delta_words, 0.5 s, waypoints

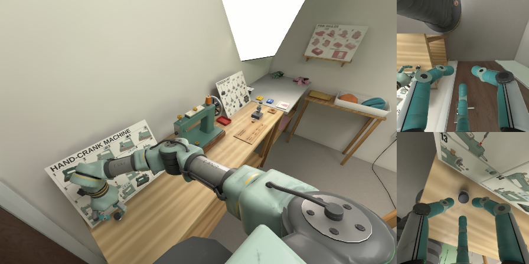R -334 641 301, 0 100 0, 64 0 77, 40, tips 0 -28 147, 24 14 147, -25 14 147. L -442 315 -86, 0 100 -1, -19 -1 -98, 39, tips 0 28 146, 24 -14 146, -24 -14 146. Base. Head -39 38. Camera 714, 0 62 79, 100 0 0

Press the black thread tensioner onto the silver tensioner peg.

R left 3 down 43 away 3 tipaway 0 open 1i500500500m500500500 L right 0 tipaway 0 open 1t500500501i500501500m500500500 B500500500 E500500
